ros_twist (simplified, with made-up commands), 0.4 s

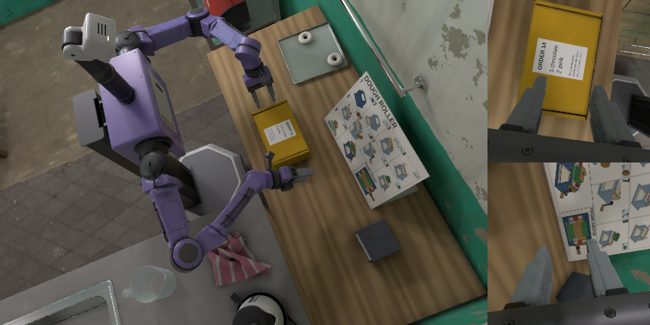R 516 -373 152, 86 -6 -51, 51 1 86, 40. L 472 -80 246, 1 -47 -88, -100 -2 0, 50. Base. Camera 405 -706 1410, -7 35 -94, 93 -31 -18

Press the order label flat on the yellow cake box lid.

finished: true
